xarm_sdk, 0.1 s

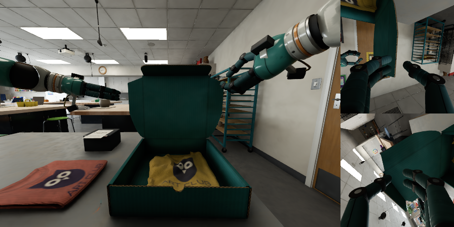R 538 -199 295, 94 25 -25, -33 36 -87, 21, tips 0 -20 145, 12 19 146, -12 19 146. L 643 182 249, 40 -89 -22, 91 42 0, 22, tips 0 20 146, 12 -19 146, -12 -19 147. Base. Head -3 8. Camera 197 -5 241, 99 -5 -14, -5 -100 0
right.set_servo_cartesian([537.5, -199.1, 295.2, -106.2, 25.0, -82.3])
right.set_gripper_position(144)
right.move_thumb(0.0, -19.6, 144.8)
right.move_index(11.5, 18.8, 146.3)
right.move_middle(-11.5, 19.0, 146.3)
left.set_servo_cartesian([642.7, 182.0, 249.1, -179.8, 77.4, 114.7])
left.set_gripper_position(148)
left.move_thumb(0.0, 20.3, 145.7)
left.move_index(11.5, -18.9, 146.5)
left.move_middle(-11.5, -18.6, 146.5)
base.move(0.0, 0.0, 0.0)
head.move(-3.0, 8.0)

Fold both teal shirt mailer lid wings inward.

right.set_servo_cartesian([540.1, -218.4, 286.9, -109.2, 31.7, -80.2])
right.set_gripper_position(148)
right.move_thumb(0.0, -19.5, 144.9)
right.move_index(11.5, 18.9, 146.2)
right.move_middle(-11.5, 19.1, 146.2)
left.set_servo_cartesian([646.7, 181.7, 248.3, -179.7, 78.5, 114.8])
left.set_gripper_position(145)
left.move_thumb(0.0, 20.4, 145.6)
left.move_index(11.5, -19.0, 146.4)
left.move_middle(-11.5, -18.7, 146.5)
base.move(-0.1, 0.0, 0.0)
